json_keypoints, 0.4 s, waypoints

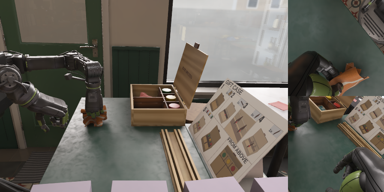R 392 -218 984, -8 17 -98, 91 42 0, 19, tips 15 23 124, 15 71 126, 6 44 74, -10 41 66, -22 39 59. L 461 95 880, -1 64 -77, 0 77 64, 0, tips 16 -41 123, 21 -57 125, 4 -55 125, -12 -51 122, -28 -53 109. Base. Camera 614 -832 1347, 9 92 -38, 100 -8 4
{"right": {"points": [401.9, -238.2, 1101.6, 374.7, -226.6, 983.6, 410.3, -210.1, 983.6], "thumb": [15.1, 22.9, 124.2], "index": [15.2, 70.7, 125.7], "middle": [6.4, 43.7, 74.0], "ring": [-9.6, 40.6, 66.0], "little": [-21.5, 39.1, 59.4]}, "left": {"points": [462.1, 18.5, 972.0, 461.2, 102.9, 886.2, 461.2, 87.6, 873.4], "thumb": [15.9, -41.2, 122.8], "index": [20.8, -56.9, 125.2], "middle": [4.4, -55.4, 124.7], "ring": [-12.1, -51.0, 121.9], "little": [-27.6, -53.2, 109.4]}, "base": [0.0, 0.0, 0.000]}

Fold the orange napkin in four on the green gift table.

{"right": {"points": [401.9, -238.1, 1101.5, 374.6, -226.6, 983.6, 410.4, -210.0, 983.5], "thumb": [14.9, 22.3, 124.1], "index": [15.1, 70.3, 125.7], "middle": [6.3, 43.8, 74.2], "ring": [-9.7, 40.4, 66.1], "little": [-20.9, 39.2, 59.1]}, "left": {"points": [460.3, -10.4, 953.7, 459.6, 80.7, 874.9, 459.6, 66.4, 860.9], "thumb": [16.9, -52.2, 118.8], "index": [20.3, -48.8, 122.4], "middle": [4.2, -51.9, 123.0], "ring": [-12.1, -51.6, 121.9], "little": [-27.3, -53.9, 109.4]}}
